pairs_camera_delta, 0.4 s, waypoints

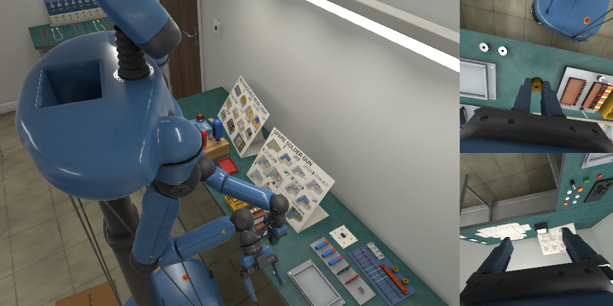R 115 416 1030, 35 94 2, 87 -33 36, 94. L 176 353 1367, -1 73 68, -50 -59 63, 22. Base. Camera 1289, 1 -73 -68

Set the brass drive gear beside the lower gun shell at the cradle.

R: position x=-1 y=-10 z=-9 rotation rx=+0.0 ry=+0.1 rz=+0.0 | L: position x=-13 y=-159 z=+14 rotation rx=+3.5 ry=+10.6 rz=-3.2 grip=-6 | base forward=+0 left=+0 turn_left=+0.0
